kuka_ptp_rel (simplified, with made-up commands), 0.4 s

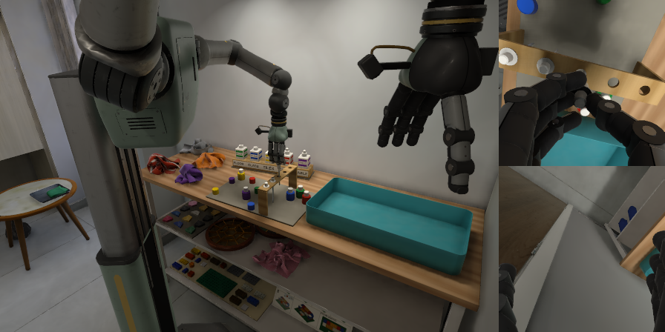R joints -27 141 26 98 -70 41 40, 516 -384 511, 0 0 -100, 0 100 0, 126, tips 0 -75 145, 23 74 147, 0 74 147, -23 74 147. L joints 87 71 -109 121 -71 -12 24, 387 354 198, 0 0 -100, 41 91 0, 8, tips 0 12 145, 23 -5 146, 0 -14 148, -23 -6 146. Torso joints 926. Base. Camera 289 -753 670, -2 91 -41, 100 0 -5

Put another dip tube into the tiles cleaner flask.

R: PTP_REL {A1 -0.08, A2 0.10, A3 0.06, A4 -0.06, A5 0.01, A6 0.04, A7 0.05}
L: PTP_REL {A1 5.11, A2 4.96, A3 4.38, A4 2.05, A5 -7.39, A6 5.75, A7 -1.88}
L: GRIP(0.0)
